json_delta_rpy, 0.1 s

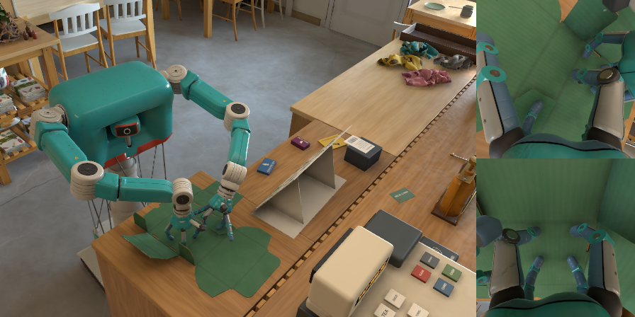R 538 -70 815, 0 -1 -100, -58 -82 0, 62, tips 0 -37 123, 38 0 123, 0 38 123, -37 0 123. L 585 15 838, 12 -58 -81, -3 -82 58, 64, tips 0 38 118, 96 0 109, 0 -39 117, -95 0 109. Base. Camera 1348 -644 1973, -55 55 -63, 68 73 5

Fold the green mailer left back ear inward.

{"left": {"position": {"x": -0.4, "y": 6.3, "z": 11.3}, "grip": 0.52, "middle": {"middle_x": 0.0, "middle_y": 1.4, "middle_z": 0.7}}}
